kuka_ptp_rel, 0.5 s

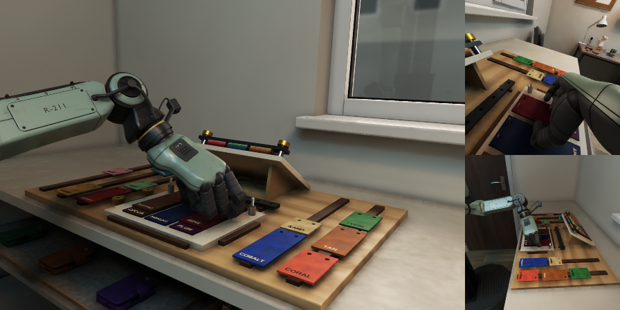R joints 24 -4 106 -35 -78 91, 461 -295 35, 35 -12 -93, -30 -95 1, 33, tips 21 20 133, 21 92 135, 8 52 89, -13 48 79. Torso joints 701. Camera -167 -533 277, 93 31 -20, 32 -95 3

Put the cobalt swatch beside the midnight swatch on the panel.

PTP_REL {A1 1.00, A2 0.13, A3 3.35, A4 0.78, A5 -2.29, A6 -2.84}
GRIP(35.3)
SET_thumb({thumb_x -0.4, thumb_y -1.5, thumb_z 2.0})
SET_index({index_x 0.1, index_y 2.1, index_z 2.0})
